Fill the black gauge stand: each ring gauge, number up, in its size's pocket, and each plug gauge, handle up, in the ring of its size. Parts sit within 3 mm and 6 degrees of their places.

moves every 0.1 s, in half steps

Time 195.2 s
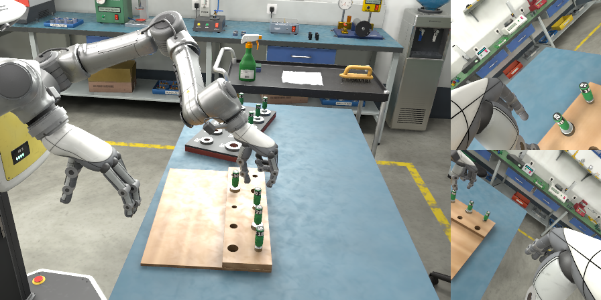C527 R451608409500600500599500485104t509490633i525612635m507613635r489613631e365589360 L528641479504600499405504532025t514478634i516421635m507453580r489457571e463570568

L499504388499520498500e504532402
L498506391499518498500e498534401
L498508397499516498500e494540402
L497512420499512498500e492536419
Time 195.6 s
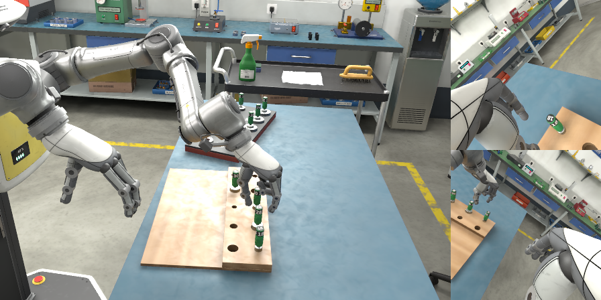C527 R451608409500600500599500485104t509490633i525612635m507613635r489613631e365589360 L528642456504600499410504544025t514478634i516421635m507453580r489457571e463576548

L499514446
L499508476
hold
L498498504
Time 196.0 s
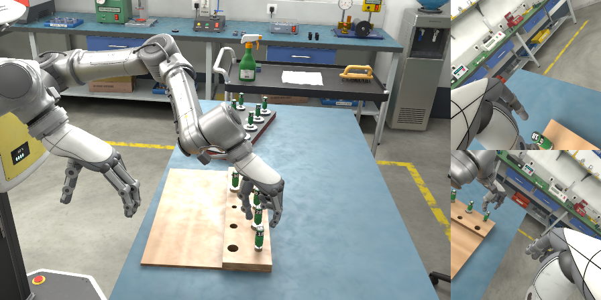C527 R451608409500600500599500485104t509490633i525612635m507613635r489613631e365589360 L528645448504600498412504547025t514478634i516421635m507453580r489457571e461580540

hold
hold
hold
L498498504
